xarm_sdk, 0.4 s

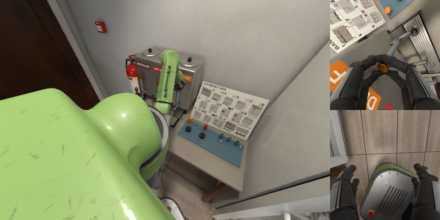R 224 -233 436, -3 -15 -99, -89 -45 9, 126, tips 18 -74 147, 18 74 147, -18 74 147, -18 -74 147. L 487 578 1046, 41 19 -89, -90 21 -37, 0, tips 20 -2 141, 18 -9 144, -18 -4 145, -18 4 145. Base. Head 58 46. Camera 75 73 1501, 37 59 -72, 85 -53 0
right.set_servo_cartesian([224.1, -233.5, 436.2, 174.6, -6.9, -62.5])
right.set_gripper_position(850)
right.move_thumb(18.4, -73.9, 146.6)
right.move_index(18.4, 73.8, 146.7)
right.move_middle(-18.4, 73.8, 146.7)
right.move_ring(-18.4, -73.7, 146.7)
left.set_servo_cartesian([487.2, 578.3, 1046.5, -157.5, 15.2, -96.9])
left.set_gripper_position(0)
left.move_thumb(20.4, -1.9, 141.2)
left.move_index(18.4, -8.9, 144.1)
left.move_middle(-18.4, -4.2, 145.2)
left.move_ring(-18.4, 4.2, 144.5)
base.move(0.0, 0.0, 0.0)
head.move(58.3, 45.7)

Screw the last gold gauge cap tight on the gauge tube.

right.set_servo_cartesian([224.1, -234.0, 435.9, 174.6, -6.9, -62.5])
right.move_thumb(18.4, -73.8, 146.7)
right.move_index(18.4, 73.6, 146.7)
right.move_middle(-18.4, 73.6, 146.7)
right.move_ring(-18.4, -73.6, 146.7)
left.set_servo_cartesian([487.7, 575.9, 1046.4, -179.5, 26.9, -152.6])
left.move_thumb(18.4, -4.9, 140.2)
left.move_index(18.4, 7.1, 137.1)
left.move_middle(-18.4, 10.1, 137.0)
left.move_ring(-18.4, -10.8, 136.5)
base.move(0.1, 0.0, 0.0)
